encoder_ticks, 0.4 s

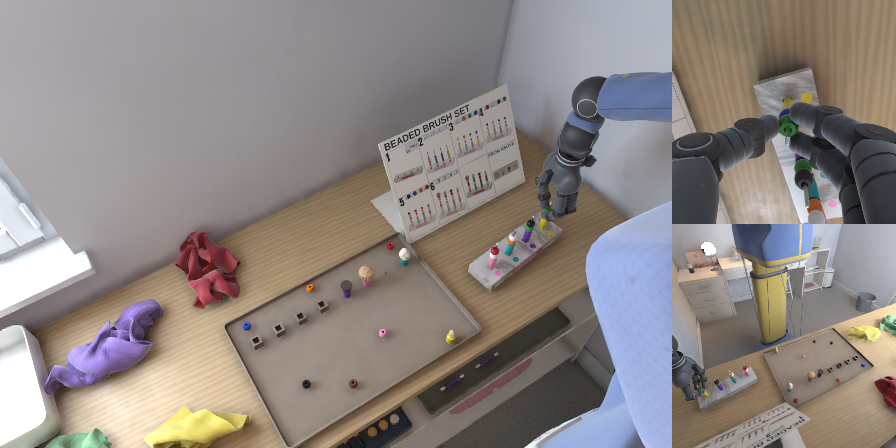R joints 94 85 -123 98 -60 -5 -57, 534 -741 120, 3 -1 -100, -93 37 -4, 7, tips 0 -15 177, 15 14 177, -15 15 178. Torso joints 876. Base. Camera 133 215 1258, 50 -36 -79, -64 -77 -6
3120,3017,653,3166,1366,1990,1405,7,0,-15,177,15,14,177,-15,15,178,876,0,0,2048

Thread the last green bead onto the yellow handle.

3118,3018,652,3167,1369,1990,1404,9,0,-17,177,15,16,178,-15,16,178,876,0,0,2048
